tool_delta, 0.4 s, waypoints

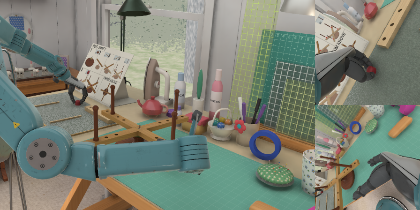R 70 402 790, -50 22 84, 72 64 26, 96, tips 15 -12 123, 21 106 124, 4 106 125. L -383 540 1597, -4 99 11, -94 0 -34, 20, tips 15 -29 124, 24 -63 126, 7 -65 125. Base. Camera 573, 2 32 95, 100 -5 0

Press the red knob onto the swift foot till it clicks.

R500500500 L496501471500500500485t502486496i499506498m500507498 B500500500
